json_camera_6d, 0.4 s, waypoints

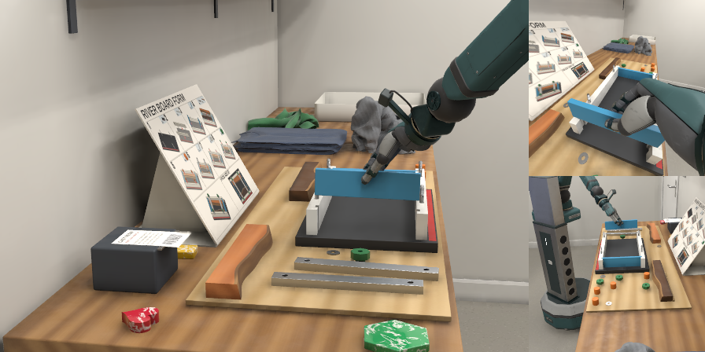R 190 -1 1382, -58 76 30, 20 -22 96, 7, tips 16 34 124, 21 55 126, 5 56 125. Base. Camera 462, -1 -97 -23
{"arm": {"position": [0.190, -0.001, 1.382], "rotation": [-0.789, -0.614, 0.024, 0.199, -0.219, 0.955], "gripper": 0.007, "thumb": [0.016, 0.034, 0.124], "index": [0.021, 0.055, 0.126], "middle": [0.005, 0.056, 0.125]}, "base": [0.000, 0.000, 0.000]}

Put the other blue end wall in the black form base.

{"arm": {"position": [0.193, 0.013, 1.395], "rotation": [-0.788, -0.615, 0.024, 0.204, -0.225, 0.953], "gripper": 0.000, "thumb": [0.018, 0.048, 0.120], "index": [0.020, 0.045, 0.122], "middle": [0.005, 0.053, 0.124]}, "base": [0.000, 0.000, 0.000]}
